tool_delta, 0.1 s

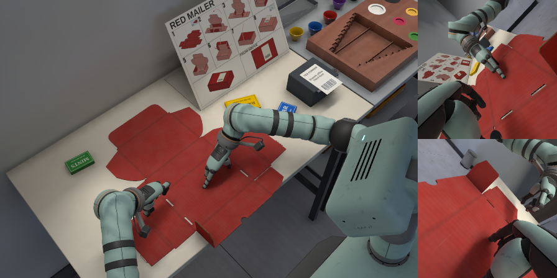R 7 1106 690, -1 100 0, -74 -1 -68, 60, tips 11 -12 103, 12 86 105, 5 37 61. L -148 1061 584, 7 98 17, -57 18 -80, 26, tips 13 -13 91, 13 -65 91, 5 -37 62. Base. Camera 1116, -1 80 60, 100 1 0

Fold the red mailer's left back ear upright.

R500499509501501500485t501504501i501500500m500500499 L457508522499499497501t500500500i500499500m500500500 B500500500
